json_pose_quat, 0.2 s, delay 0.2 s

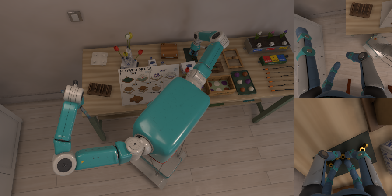R 245 -725 22, -2 0 -100, 42 91 0, 16, tips 0 -16 121, 15 0 121, 0 13 121, -14 0 121. L 423 299 411, 33 0 -94, -1 -100 0, 24, tips 0 19 123, 94 0 110, 0 -18 123, -96 0 108. Base. Camera -118 429 1390, 26 -37 -89, -77 -64 4
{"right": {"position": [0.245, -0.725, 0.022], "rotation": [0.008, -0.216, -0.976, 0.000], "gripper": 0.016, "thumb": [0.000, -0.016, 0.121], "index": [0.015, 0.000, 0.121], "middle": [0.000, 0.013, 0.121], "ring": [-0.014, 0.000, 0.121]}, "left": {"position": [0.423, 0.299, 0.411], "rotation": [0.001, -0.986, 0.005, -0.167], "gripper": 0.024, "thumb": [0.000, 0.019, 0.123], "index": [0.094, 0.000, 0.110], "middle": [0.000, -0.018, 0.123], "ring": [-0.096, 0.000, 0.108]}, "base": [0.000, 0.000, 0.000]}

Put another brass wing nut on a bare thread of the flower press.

{"right": {"position": [0.245, -0.726, 0.014], "rotation": [0.008, -0.216, -0.976, 0.001], "gripper": 0.009, "thumb": [0.000, -0.012, 0.123], "index": [0.011, 0.000, 0.123], "middle": [0.000, 0.010, 0.123], "ring": [-0.011, 0.000, 0.123]}, "left": {"thumb": [0.000, 0.018, 0.123], "index": [0.097, 0.000, 0.108], "middle": [0.000, -0.019, 0.123], "ring": [-0.097, 0.000, 0.109]}, "base": [0.000, 0.000, -0.001]}
